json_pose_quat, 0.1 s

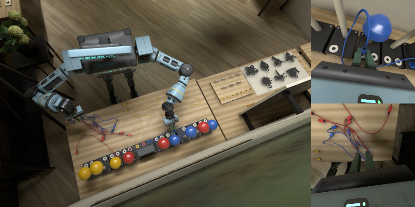R 420 -303 1002, 18 5 -98, 29 -96 0, 16. L 636 347 876, 76 10 -64, 13 -99 -1, 13. Base. Camera 848 85 2208, -33 13 -94, 24 97 5
{"right": {"position": [0.420, -0.303, 1.002], "rotation": [0.013, -0.985, -0.145, -0.093], "gripper": 0.016}, "left": {"position": [0.636, 0.347, 0.876], "rotation": [0.030, -0.903, -0.057, -0.425], "gripper": 0.013}, "base": [0.000, 0.000, 0.000]}

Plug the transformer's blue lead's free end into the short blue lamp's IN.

{"right": {"position": [0.421, -0.303, 1.001]}, "left": {"position": [0.638, 0.345, 0.868], "rotation": [0.030, -0.901, -0.058, -0.428], "gripper": 0.000}}
